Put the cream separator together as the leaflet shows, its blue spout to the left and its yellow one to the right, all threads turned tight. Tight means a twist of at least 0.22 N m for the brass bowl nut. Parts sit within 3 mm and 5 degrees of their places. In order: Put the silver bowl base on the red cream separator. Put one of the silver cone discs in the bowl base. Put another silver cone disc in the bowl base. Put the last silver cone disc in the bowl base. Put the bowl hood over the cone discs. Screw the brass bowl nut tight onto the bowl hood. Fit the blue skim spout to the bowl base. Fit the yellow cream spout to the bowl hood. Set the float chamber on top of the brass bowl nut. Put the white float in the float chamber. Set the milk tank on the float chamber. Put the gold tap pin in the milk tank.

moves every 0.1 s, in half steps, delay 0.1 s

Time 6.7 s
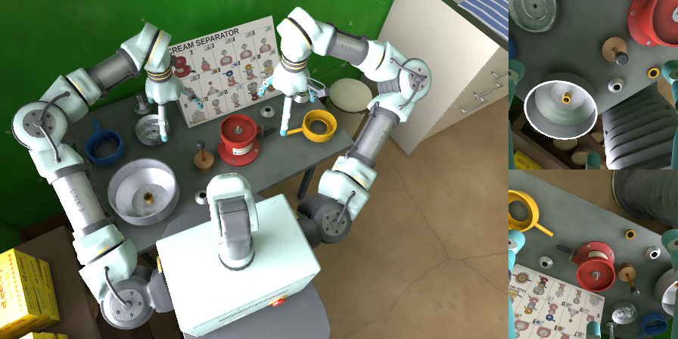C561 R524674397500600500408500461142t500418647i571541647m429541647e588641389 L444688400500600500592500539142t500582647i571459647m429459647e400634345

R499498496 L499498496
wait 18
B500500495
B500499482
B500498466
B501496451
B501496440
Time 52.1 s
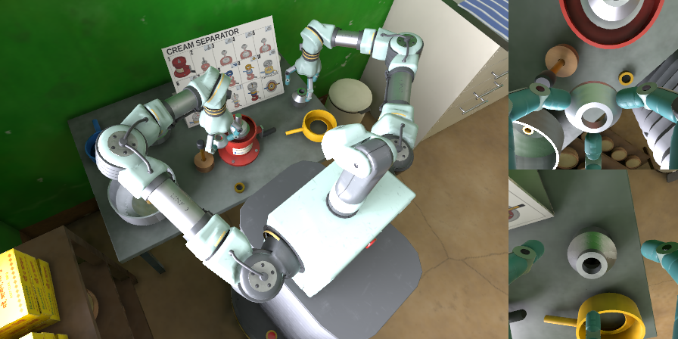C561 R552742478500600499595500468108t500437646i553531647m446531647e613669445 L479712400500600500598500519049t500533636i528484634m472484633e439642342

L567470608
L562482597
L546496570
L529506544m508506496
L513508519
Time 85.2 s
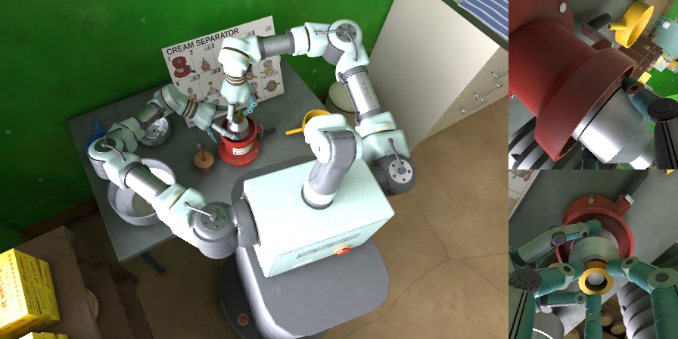C561 R490712420500600499555499417030t500481646i520512646m477513646e559649429 L487733420587549490534457583117t500542655i597444628m464473649e409689363

R508498500500654500500
R508498498500652500500
R510500497500652500500
R507498496500654500500
R507500494500654500500
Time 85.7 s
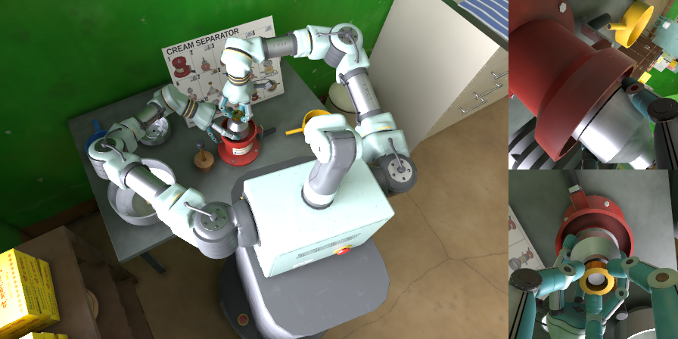C561 R491712420499600499454499411030t500482646i520513646m478514646e561653431 L487733420587549490534457583117t500542655i597444628m464473649e409689363

R507498494500654500500
R504500493500654500500t500503499m508493497
R503500495500628500500
R503498497500584500500
hold
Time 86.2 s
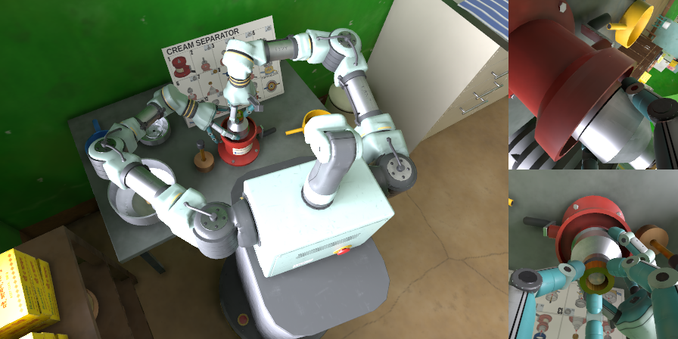C561 R492712419498600500400498491030t500481646i521512646m478514646e561658432 L487733420587549490534457583117t500542655i597444628m464473649e409689363

Ri491498497m506494498
Rm505494498
Rt500503499i492499497m505495498
R502498499t500502499
hold
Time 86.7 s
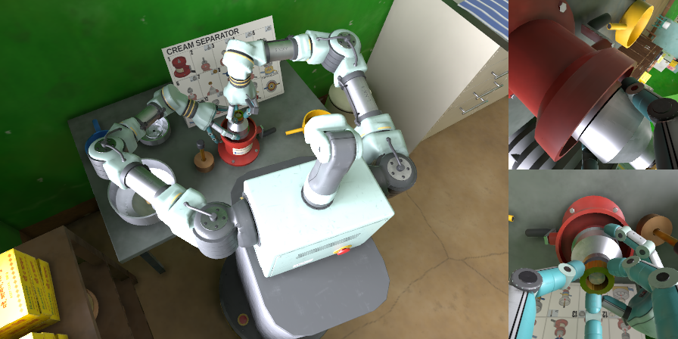C561 R492712419498600500400498502030t500481646i521513646m478513647e561658432 L487733420587549490534457583117t500542655i597444628m463473649e409689363

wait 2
R504498499500494500500i494498498m504497498
R504500499500484500500t500501499i497499499m502499499
R502500499500460500500t500499500i501500500m499500500
R500500500500434500500t500498500i502501500m498501500
R498498501501402498500t500496500i503501500m497502500
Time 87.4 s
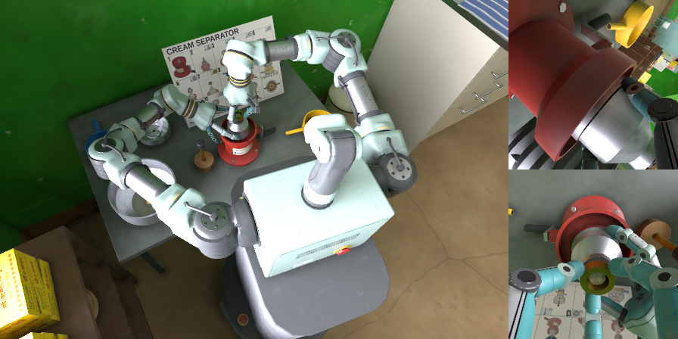C561 R492712419499600500401499485033t500480646i523514647m476513646e561658432 L487733420587549490534457583117t500542655i597444628m463473649e409689363

R498498499501378498500t500495500i503502500m497503500
R496496499502362499500t500491500i505503500m495503500
R496498499502354499500t500492500i503501500m497502500
R498498499502350499500i501500500m500500501
R498498499500350500500m501499500
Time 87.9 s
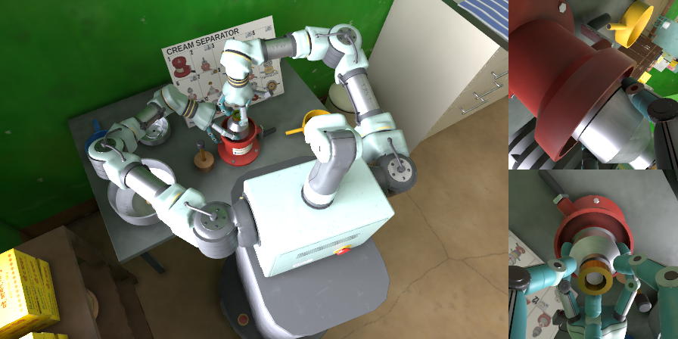C561 R491712420500600500443500418046t500471646i527516647m472516647e561653431 L487733420587549490534457583117t500542655i597444628m463473649e409689362

R499498498500350500500
R501498498500350500500
R501498498500350500500
R501498498500350500500
R502498499500350500500
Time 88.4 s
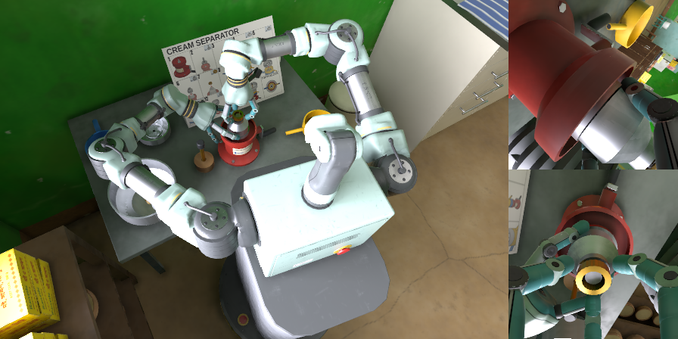C561 R490712419500600500542500409045t500470646i526516646m473515647e560649429 L487733420587549490534457583117t500542655i597444628m463473649e409689362

R502498499500350500500
R502498499500350500500
R501496498501350502500
R501498498501350502500
R503498497500350500500
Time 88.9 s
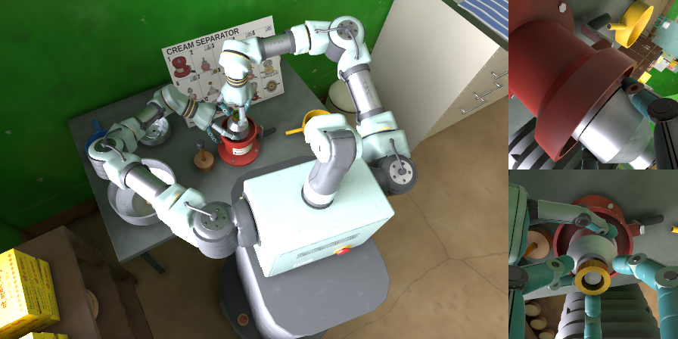C561 R490712419500600500600500491045t500470646i526516646m473515647e560645428 L487733420587549490534457583117t500542655i597444628m463473649e409689362

R502498499500350500500
R502496499500350500500
R502498499500350500500
R502498499500350500500
R501498498500350500500
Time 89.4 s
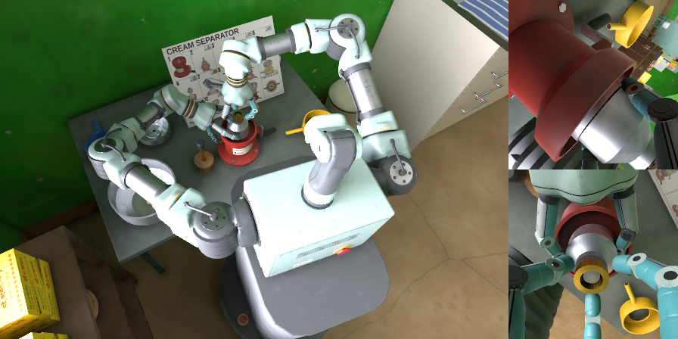C561 R490712420500600500559500581045t500470646i526516646m473515647e560643427 L487733420587549490534457583117t500542655i597444628m463473649e409689362

R501496498500350500500
R501496498500350500500
R502498499500348500500
R503498497500348500500
R504498499500356500500
